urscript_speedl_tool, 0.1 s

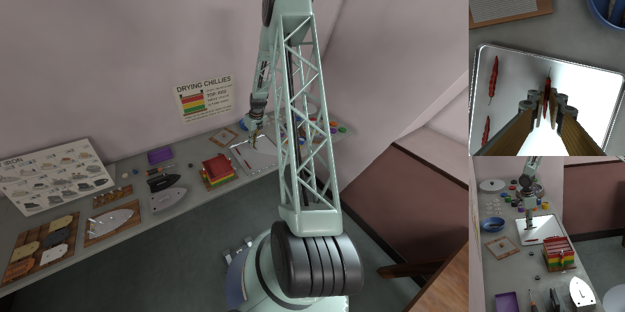R 133 796 821, 0 100 0, 85 0 53, 11. Base. Head -28 49. Camera 838, 0 75 66, 100 0 0

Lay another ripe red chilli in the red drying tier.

speedl(in_tool([-0.032, -0.090, -0.189, -0.04, -0.02, 0.00]), a=5)
rq_move(242)
set_base([0.000, 0.000, 0.00])
set_head([0.00, 0.00])
